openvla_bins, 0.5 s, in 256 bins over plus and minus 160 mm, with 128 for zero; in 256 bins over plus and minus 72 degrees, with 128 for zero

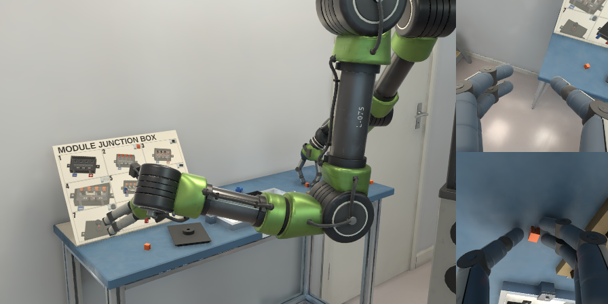R 320 117 1845, -12 98 13, 84 17 -51, 19, tips 0 -19 146, 12 17 146, -12 18 147. L -222 148 990, -64 44 63, 62 -19 76, 45, tips 0 32 146, 12 -31 147, -12 -31 147. Base. Camera 1434, 0 -97 -24

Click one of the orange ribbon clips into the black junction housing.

128 111 123 128 128 128 38 128 128 128 128 128 128 128 128 128 128 128 128 128 128 128 93 128 128 128 128 128 128 128 128 128 128 128 128
